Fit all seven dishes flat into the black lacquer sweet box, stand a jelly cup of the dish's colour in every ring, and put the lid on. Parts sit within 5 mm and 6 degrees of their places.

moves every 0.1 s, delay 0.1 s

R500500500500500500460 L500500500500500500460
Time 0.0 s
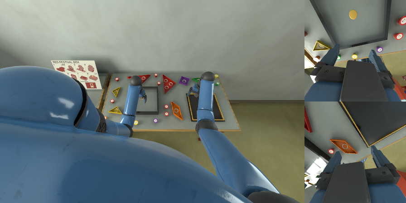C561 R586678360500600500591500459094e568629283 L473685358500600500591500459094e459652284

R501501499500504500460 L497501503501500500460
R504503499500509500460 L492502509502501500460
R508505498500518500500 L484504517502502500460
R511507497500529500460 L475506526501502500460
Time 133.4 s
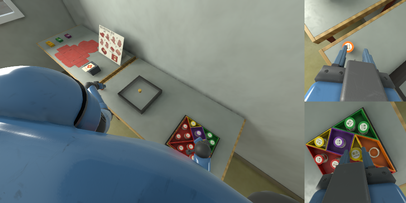C561 R588694275543587526552500415039e545643182 L375699406489577563598500518050e428640305

L492500506
hold
L500499501500499500500
hold
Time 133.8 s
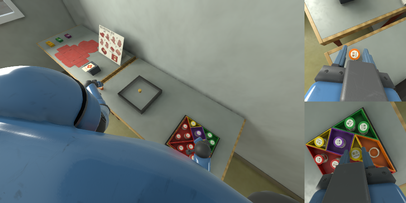C561 R588694275543587526552500415039e545643182 L369699409482577562596500528050e426637310

hold
hold
hold
R500506500 L500503499
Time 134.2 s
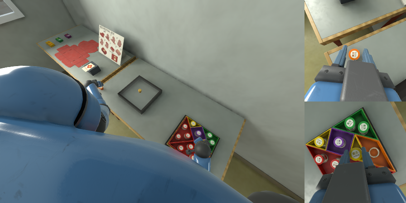C561 R588694275543587526552500415039e545643182 L369699409482577562596500529050e426637310

R500512500 L501507499
R500514500 L501510500
R500514500 L501510500
R500513500 L500508500
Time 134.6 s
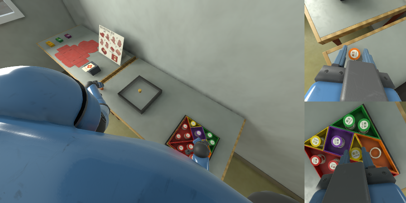C561 R588699275543587526552500415039e545643183 L370703409482577562596500529050e425636310

R500510500 L500506500500500500497
R500506499 L500504500
R500503500501499500511
hold
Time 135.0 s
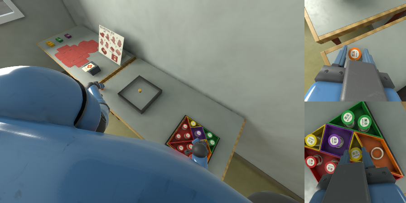C561 R588702275543586526552500415039e545643183 L370705409482577562596500529050e425636311

R500501499500500500500 L500500500500500500497
R500500500
L500500500500500500497
hold
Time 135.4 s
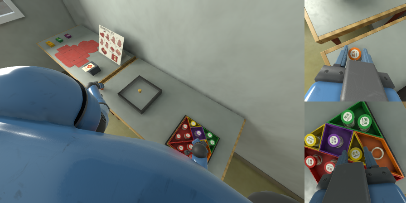C561 R588703275543586527553500415050e545643183 L370705409482577562596500529042e425635311

L500500500500500500497
hold
R500498500 L500499499
R500492500 L500494499500500500497
R501486500 L502489499500501500500
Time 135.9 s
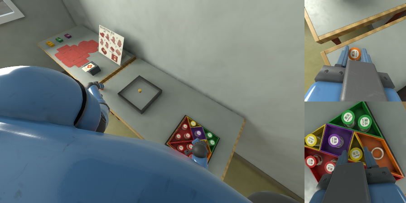C561 R588702275543586527553500415050e545643183 L370705409482577562596500529040e425635311

R505485502499501502500 L508484496500505500500
R512488505498503504500 L517481490500510500500
R524492506496506506500 L532481481500518500500
R534496504495508509500 L545481474500525500500
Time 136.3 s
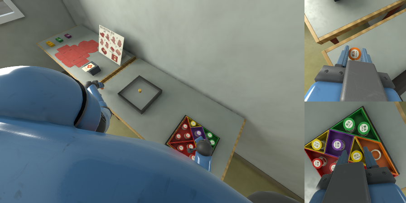C561 R592696277540589523550500413050e543644186 L375698406489577563598500518040e428639307

R543499495494509511500 L554482468500530500500
R548500483494509512500 L560483464500533500500
R547502468495510513500 L563486462500533500500
R543504455495511513500 L562489461500533499500
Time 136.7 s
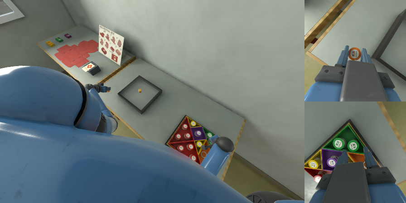C561 R611696272526596511538501407050e540651207 L399690391517577562596501473040e437647293

R534506443495511513500 L562493460500532499500
R524507437495510513500 L561496460500531499500
R512508440496508511500 L561498459500531499500
R503509449497507509500 L560499459500530499500
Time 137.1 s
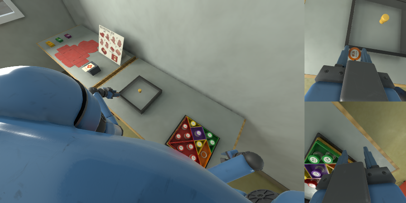C561 R625699248507600503523501403050e545653220 L426687374543577547573501432040e445651282

R498509467498505506500 L559500459500529499500
R497507484 L559501459500529499500
R498504494 L559502459499528500500
R499502498 L558503459499527500500
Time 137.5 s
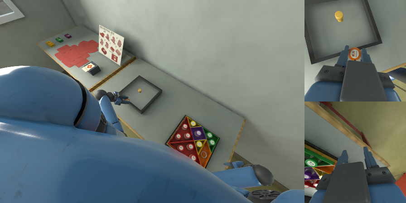C561 R625702236500600501518501402050e547653222 L452688356559577525538501408040e453653273

R500501500499501500500 L558503458500526499500
R500500500 L557503458500525499500
L557503458499524499500
L556503459499523499500
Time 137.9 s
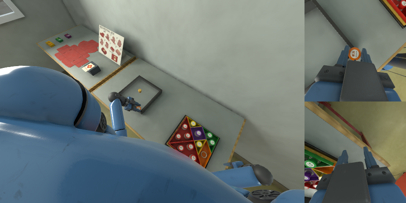C561 R625702235500600500517500401050e546653222 L477689338564577501501500400040e458653262

L556502459500523499500
L556502459500522499500
L555502459500521499500
L555501460500520500500
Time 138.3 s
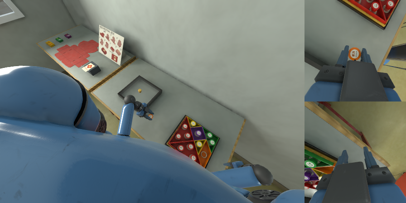C561 R625702236500600500517500401050e546653222 L502690320560577479467500406040e455652254

L555501460499519500500
L555501460499518499500
L556501461500518499500
L556500461500517499500
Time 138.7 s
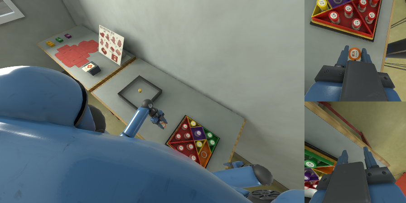C561 R625702236500600500517500401050e546653222 L526690303552577463442500419040e450652258

L555500461499516499500
L555500461499515499500
L556500461500515499500
L556501461500514500500
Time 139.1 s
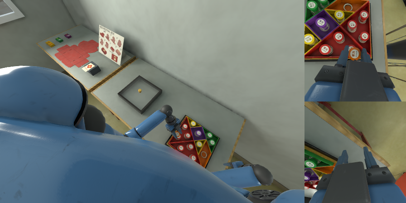C561 R625702235500600500517500401050e546653222 L550690286541577451424500435040e458653269

L556501462499513500500
L556501462499512500500
L556501462500511499500
L555502462500511499500
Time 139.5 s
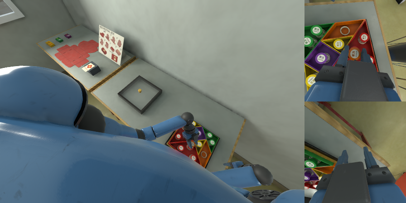C561 R625702235500600500517500401050e546653222 L574691269530577444412499452040e478650276

L547503467500509500500
L537503475500506500500
L524503485500503499500
L512503492500501499500
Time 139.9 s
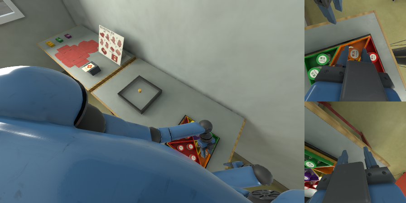C561 R624702236500600500517500401050e546653222 L592693256523577440407499463040e499642276

L504502497
hold
hold
hold
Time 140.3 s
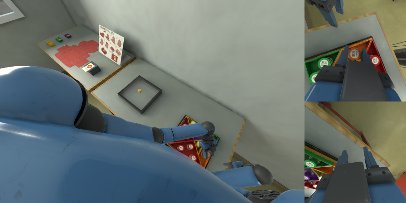C561 R625702235500600500517500401050e546653222 L594693255524576440407500463040e502640276

hold
hold
L500506501
L501512501
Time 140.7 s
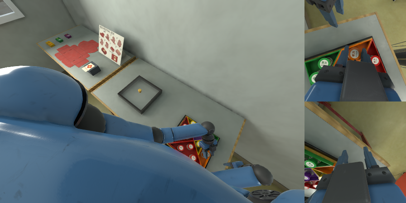C561 R625702236500600500517500401050e546653222 L594694255524577440407500463040e502640276

L502513501
L501513501
L501512501
L500510500
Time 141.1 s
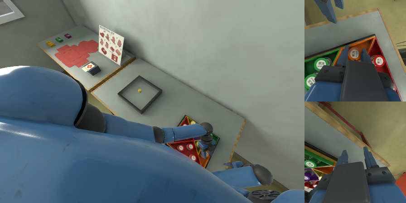C561 R625702236500600500517500401050e546653222 L595700256523576440407500463040e504639276

L500506500
L499503500501500500510
L500501500
hold
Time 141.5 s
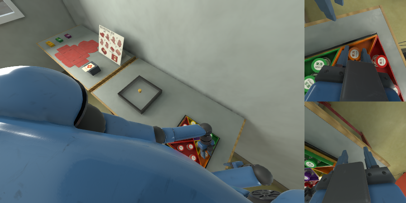C561 R625702236500600500517500401050e546653222 L595702256524577441407500463040e505639276

hold
hold
hold
L500499500
L499492500
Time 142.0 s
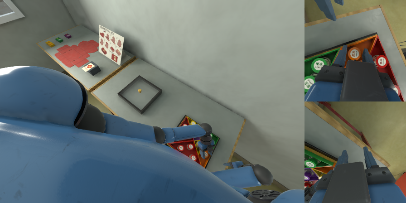C561 R625702235500600500517500401050e546653222 L595702256524577441407500463050e505639276

L499484501
L495482507500496501503
L488483515501491501500
L477485527502484501500
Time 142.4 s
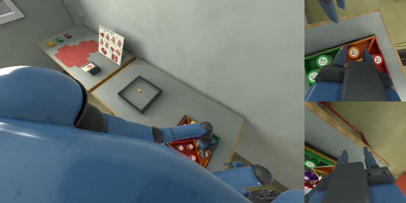C561 R625702236500600500517500401050e546653222 L593696258526577442409500459050e502640276

L469486538503478502500
L462488547504473503500
L457489552504470504500
L455492554503468504500
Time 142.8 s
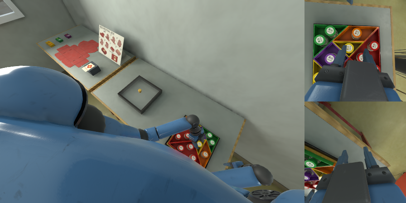C561 R625702235500600500517500401050e546653222 L579690275541581458429500430053e482649275

L455494555503468504500
L455495555503468505500
L454496555502468506500
L453498555502468506500
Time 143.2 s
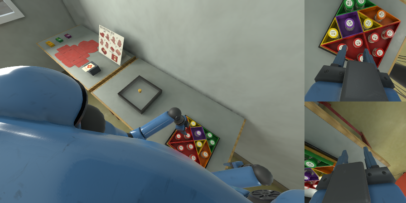C561 R625702236500600500517500401050e546653222 L559687299550585484469500405053e463653271

L453499555501468506500
L452499555500468506500
L451500554500468506500
L451501554500468506500
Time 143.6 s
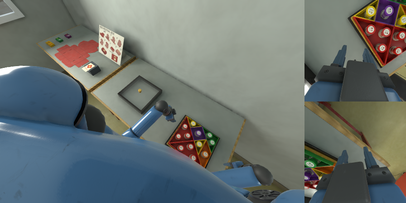C561 R625702236500600500517500401050e546653222 L538686323544589507517499401053e455653267

L451502554499467506500
L450503554498467506500
L450503553497468505500
L450503553497468504500
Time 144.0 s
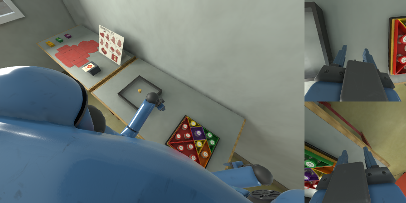C561 R625702236500600500517500401050e546653222 L516687346530593523561500421053e456653267

L449503552496468504500
L449503552496468504500
L450503551495468504500
L450503551495467503500
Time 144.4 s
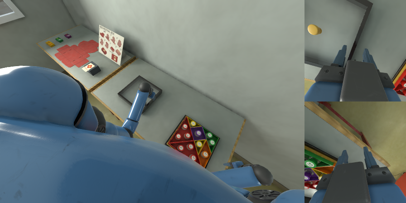C561 R625702236500600500517500401050e546653222 L494688368513595527591499458053e460652278

L451503549495468502500
L458503542496473501500
L467502533497479501500
L479502521498487501500
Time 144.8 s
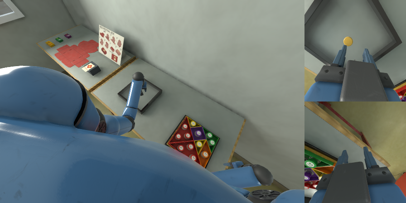C561 R625702235500600500517500401050e546653222 L475689387500597522600499500053e461649295

L490501511499493501500
L496500504
L499500501
hold
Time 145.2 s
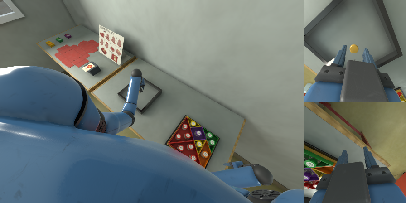C561 R625702235500600500517500401050e546653222 L471690392497598520599500510053e461646302

hold
hold
L499507499
L499514499500500499500
L499516499
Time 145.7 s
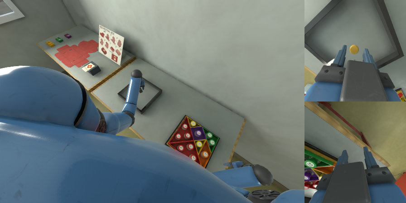C561 R625702235500600500517500401050e546653222 L471692391498598521600500510053e461646301

L499515500
L499511500
L500506500501500500460
L500502500501500500460
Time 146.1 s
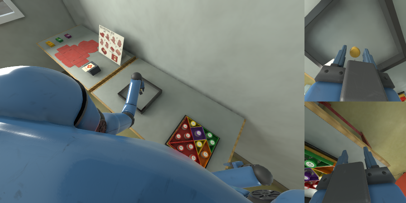C561 R625702235500600500517500401050e546653222 L470698391498598521600500510053e461647300

L500500500500500500460
hold
hold
L500500500500500500460
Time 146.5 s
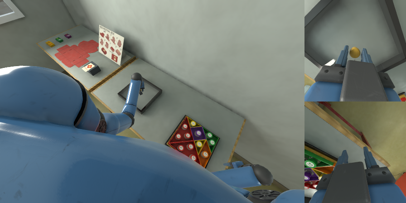C561 R625702236500600500517500401050e546653222 L470698392498598521599500510035e461647300

L500500500500500500469
hold
L500499500
L500496500
L501492499
L506488494500505500500
L513486487500511500500
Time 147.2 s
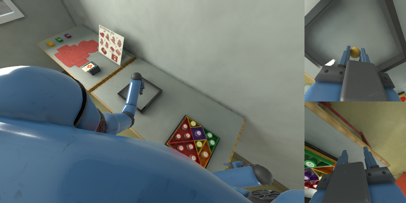C561 R625702235500600500517500401050e546653221 L470697391498598521599500510032e461647300

L524484476500519500500
L535484466501526500500
L542485459501532500500
L545487455500536500500
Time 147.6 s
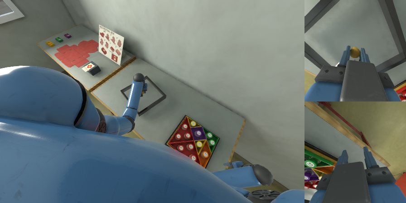C561 R625702235500600500517500401050e546653221 L481691381504598521598500481032e462649292

L547488454499537500500
L547489454500537500500
L546491453500537500500
L546492452499537500500
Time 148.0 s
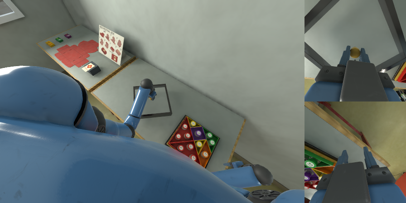C561 R625702235500600500517500401050e546653222 L501686362514598516573501432032e462652282

L547493452499537499500
L547493453500537499500
L546495453500537500500
L546496452499538500500
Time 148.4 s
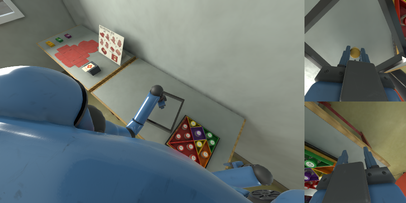C561 R625702235500600500517500401050e546653222 L521684341520598506524501403032e464652277

L546497452499538500500
L545498453500537499500
L545499452500537499500
L545499453499537500500
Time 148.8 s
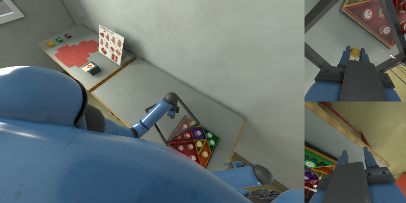C561 R625702235500600500517500401050e546653222 L541683320519598494466501406032e470651278

L545499453499537500500
L545500453500537500500
L545501453500537499500
L543501455499536499500
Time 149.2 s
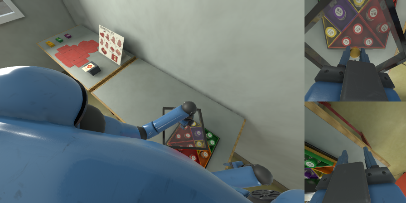C561 R625702235500600500517500401050e546653222 L561684300512598484420500440032e483648279

L537500461500531500500
L529500469500524500500
L518501481500515499500
L509501491500507499500
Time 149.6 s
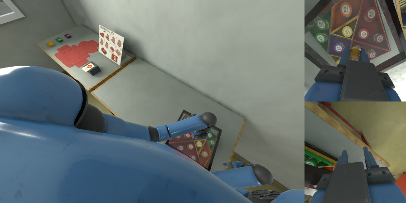C561 R624702236500600500517500401050e546653222 L576685283503598480401500484032e498642277

L503499497
hold
hold
hold
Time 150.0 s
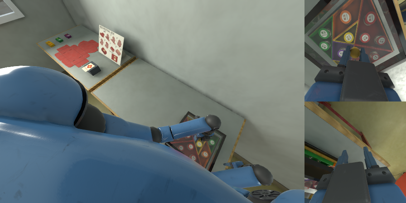C561 R625702235500600500517500401050e546653222 L579685280503598480401501490032e500641276

hold
L500505500499501501500
L500512500
L500515501500501500500
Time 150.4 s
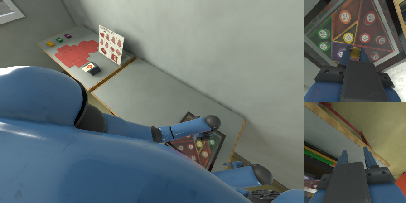C561 R625702236500600500517500401050e546653222 L579687280501598479400499491032e500641276

L500515501500501500500
L500513500
L500510500
L499506500
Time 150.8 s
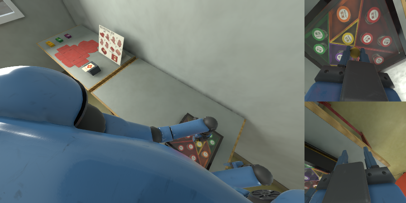C561 R625702235500600500517500401050e546653222 L579694280501598479400499492032e500641276

L500502500
L500500500
hold
hold
L499500500500500500517
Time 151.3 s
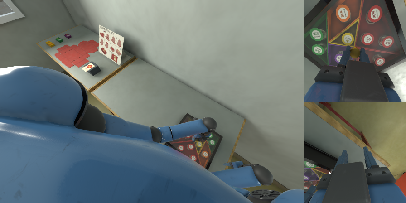C561 R625702235500600500517500401050e546653222 L579696280501598479400500492032e500641276

hold
hold
hold
hold
hold
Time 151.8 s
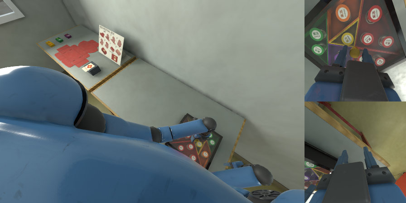C561 R625702236500600500517500401050e546653222 L579696281502598479400500492049e500641277

R504495501500500500530 L500497499
R512487502500500499500 L500491499
R517479503501500497500 L500486500
R517473503501500495500 L500482500
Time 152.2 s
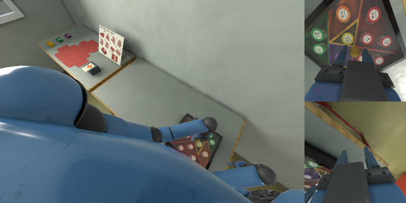C561 R628698236501600500517500401061e549653222 L579693280502598479400500492049e500641276

R507471501501500494500 L497480500500500500532
R491471498501500494500 L490478499500500498500
R483473497501500496500 L479477498501500495500
R485477497500500498500 L467477496502500492500
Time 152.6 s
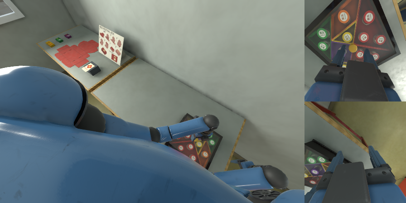C561 R628686236510600502517500401080e548653222 L576684280504598480400502491065e498642276

R492484498500500499500 L462479495502500491500
R497493500 L464482496502500491500
R500499500 L473485497501501493500
L485488498
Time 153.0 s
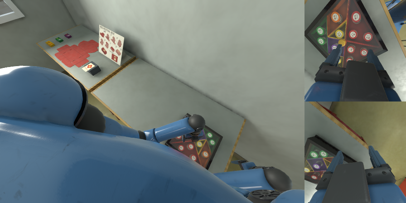C561 R626680236511599502517500401080e547653222 L561675279517597483402516492081e481649273

L494492499500500499500
hold
hold
hold
hold
